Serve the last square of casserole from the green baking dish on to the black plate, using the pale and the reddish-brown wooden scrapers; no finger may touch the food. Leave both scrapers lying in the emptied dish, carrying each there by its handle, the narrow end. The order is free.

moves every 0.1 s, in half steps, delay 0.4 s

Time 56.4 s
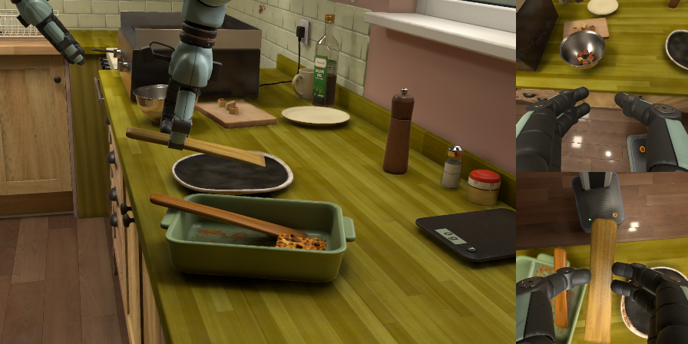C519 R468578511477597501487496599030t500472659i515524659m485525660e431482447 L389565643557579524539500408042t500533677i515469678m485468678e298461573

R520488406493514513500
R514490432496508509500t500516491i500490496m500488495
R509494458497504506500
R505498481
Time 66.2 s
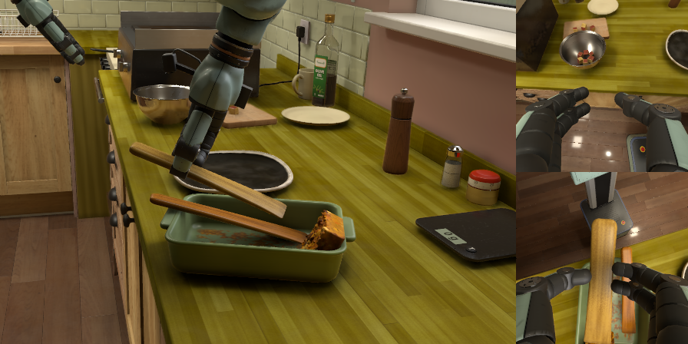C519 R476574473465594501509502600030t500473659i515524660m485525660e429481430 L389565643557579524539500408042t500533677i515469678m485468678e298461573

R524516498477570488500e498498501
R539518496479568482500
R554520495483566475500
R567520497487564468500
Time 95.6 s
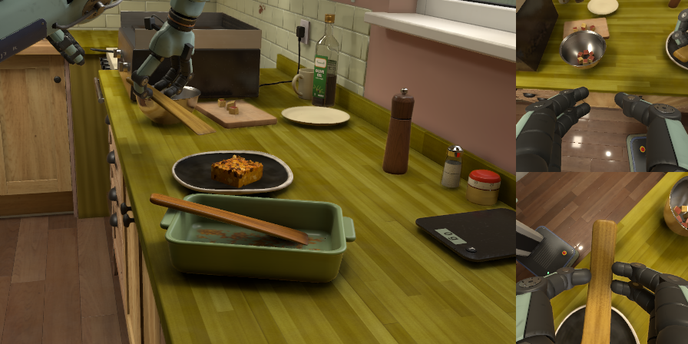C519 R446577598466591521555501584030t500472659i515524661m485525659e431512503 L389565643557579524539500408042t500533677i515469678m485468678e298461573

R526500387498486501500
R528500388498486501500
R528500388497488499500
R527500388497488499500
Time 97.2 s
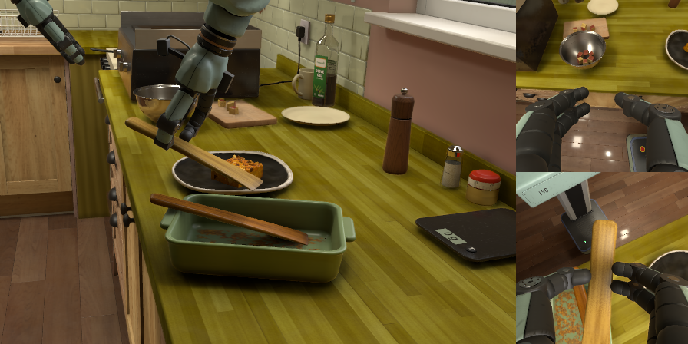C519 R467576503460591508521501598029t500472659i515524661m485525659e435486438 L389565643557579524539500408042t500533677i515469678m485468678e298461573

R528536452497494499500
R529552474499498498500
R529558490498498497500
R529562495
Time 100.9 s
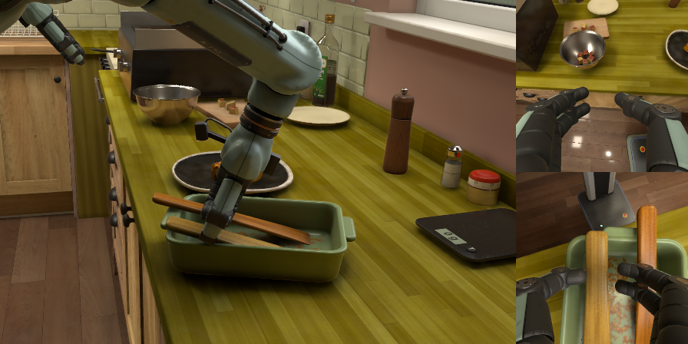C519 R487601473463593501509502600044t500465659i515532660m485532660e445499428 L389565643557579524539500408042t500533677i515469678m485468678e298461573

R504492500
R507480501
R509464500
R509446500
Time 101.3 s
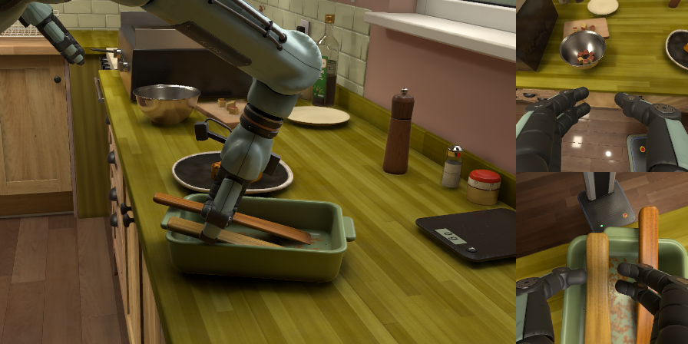C519 R487601473463593501509502600044t500466658i515532660m485532660e445499428 L389565643557579524539500408042t500533677i515469678m485468678e298461573

R506430499
R494422497500500496500t500497502i500504502m500504502
R475424496500500491500t500493507i500507507m500507507
R453432490499500487500t500491511i500510512m500509511e434438464
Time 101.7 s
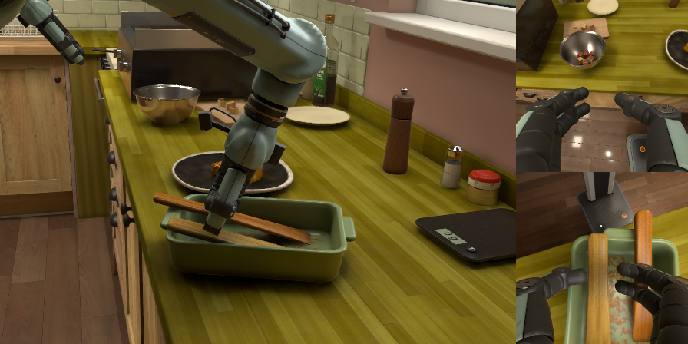C519 R488595473463593502509501600044t500466659i515532660m485532660e444498428 L389565643557579524539500408042t500533677i515469678m485468678e298461573

R434444485498500480500t500491513i500508513m500506511e414430454
R423454482498500476500m500502507e396426451
R417458483499500473500t500496505i500502504m500504505e387432451
R418460482500500475500t500497502i500501502m500503503e383438463
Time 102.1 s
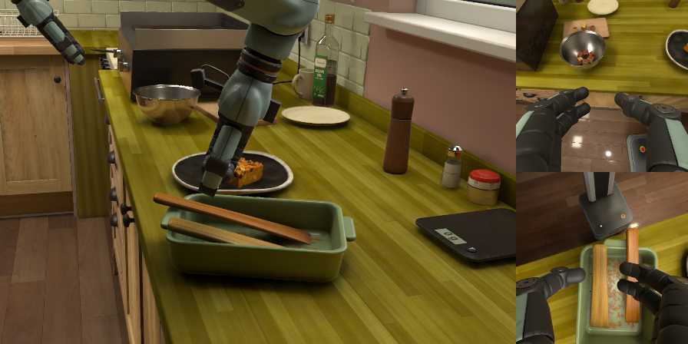C519 R487581472466594502509501600051t500463662i515536663m485536663e437489427 L389565643557579524539500408042t500533677i515469678m485468678e298461573

R426464482499500478500t500501500e380444483
R439472486498500480500t500502499
R458480491499500487500t500501499
R476488495501500493500
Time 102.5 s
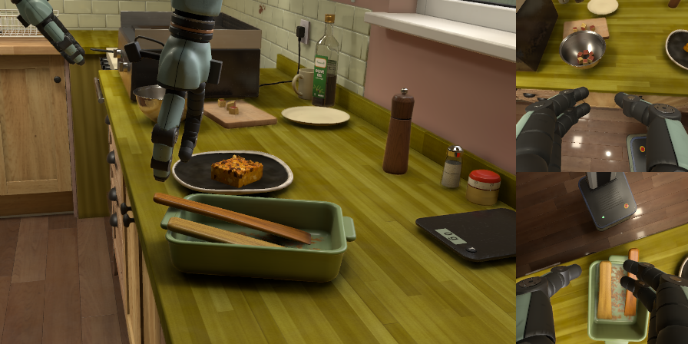C519 R469570468486599501509500600069t500453675i515545676m485544675e416474417 L389565643557579524539500408042t500533677i515469678m485468678e298461573

R491496496t500499500
hold
hold
R501500502
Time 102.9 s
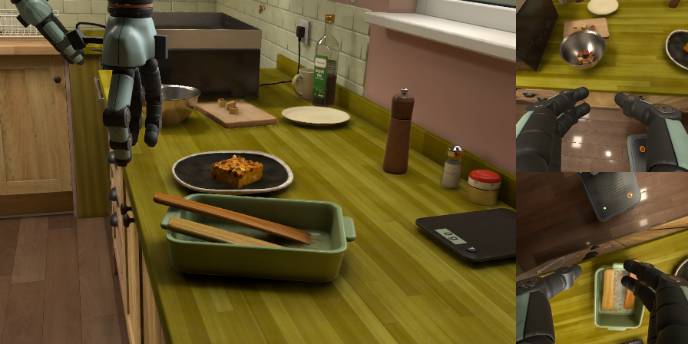C519 R458564465500600500509500600069t500454675i515546677m485546676e393464415 L389565643557579524539500408042t500533677i515469678m485468678e298461573

hold
hold
hold
hold
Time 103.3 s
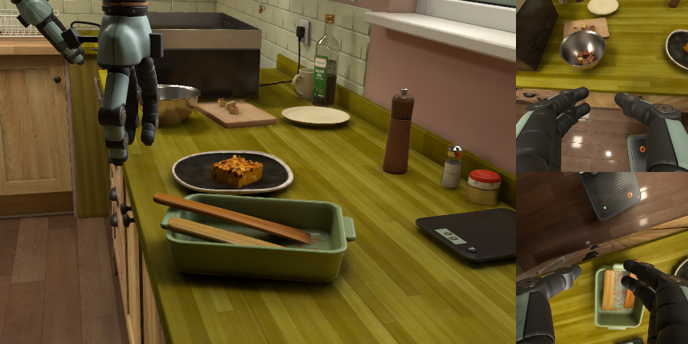C519 R457564465500600500509500600070t500453675i515546677m485546676e390463416 L389565643557579524539500408042t500533677i515469678m485468678e298461573

hold
hold
hold
hold
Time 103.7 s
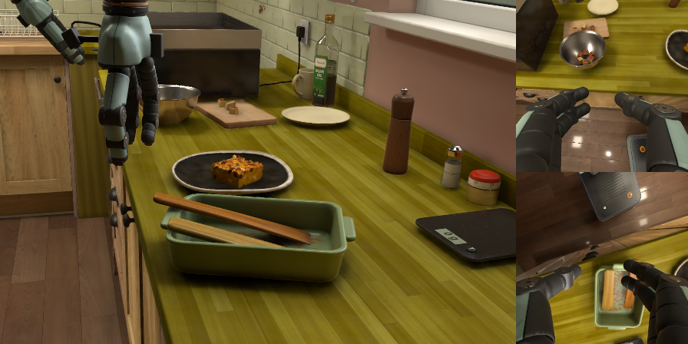C519 R457564465500600500509500600070t500453675i515546677m485546676e391463416 L389565643557579524539500408042t500533677i515469678m485468678e298461573

hold
hold
hold
hold
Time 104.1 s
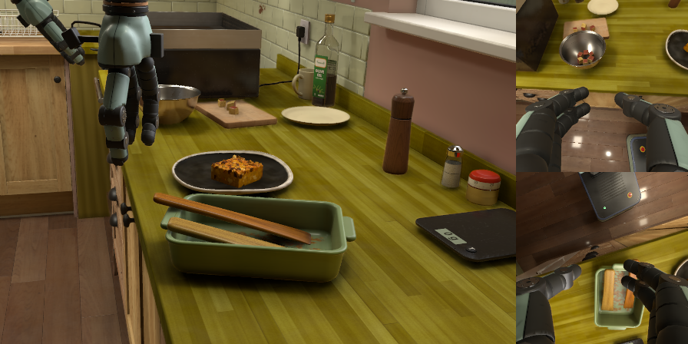C519 R457564465500600500509500600070t500453675i515546677m485546676e391463416 L389565643557579524539500408042t500533677i515469678m485468678e298461573

done
